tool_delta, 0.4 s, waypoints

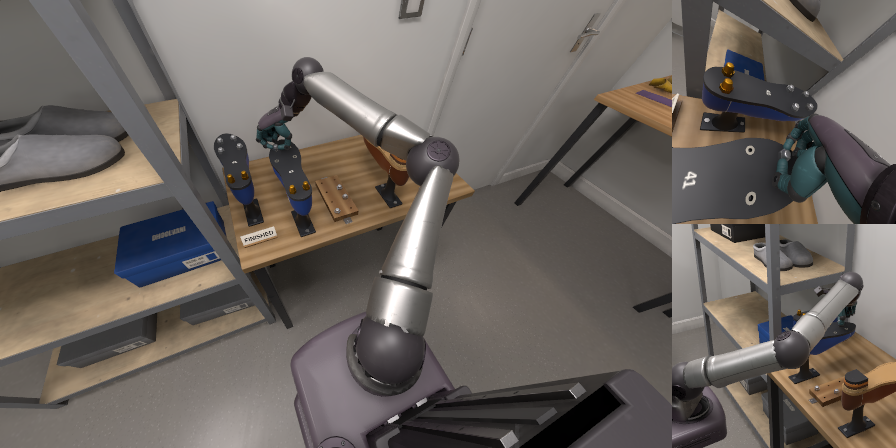R -179 458 631, 0 100 0, -99 0 17, 6, tips 18 32 106, 18 61 108, 7 44 73, -10 41 65, -22 39 59. Base. Camera 627, 0 79 61, 100 0 0

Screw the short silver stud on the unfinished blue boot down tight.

R500499501500500528494t501509496i502490495m500500495r500500495l501500496 B500500500
